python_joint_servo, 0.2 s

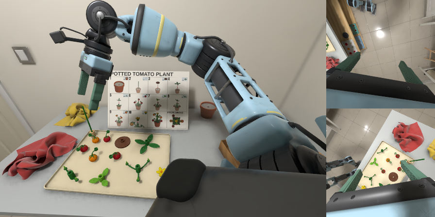R joints 151 56 -99 92 -57 83 -32, 537 -266 287, 15 42 -89, 94 -33 0, 110. L joints 19 138 38 90 139 -104 28, 412 339 412, 0 0 -100, 0 100 0, 110. Torso joints 361. Base. Head -60 32. Camera 175 -78 464, 42 -74 -53, -87 -50 0
right.servo_j([2.644, 0.971, -1.727, 1.603, -1.002, 1.456, -0.556])
right.gripper.move(0.110)
left.servo_j([0.337, 2.408, 0.661, 1.578, 2.425, -1.816, 0.496])
left.gripper.move(0.110)
torso.move(0.361)
base.move(0.000, 0.000, 0.000)
head.move(-1.048, 0.557)

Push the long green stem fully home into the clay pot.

right.servo_j([2.627, 1.101, -1.739, 1.719, -1.122, 1.331, -0.328])
left.servo_j([0.337, 2.408, 0.661, 1.578, 2.424, -1.818, 0.495])
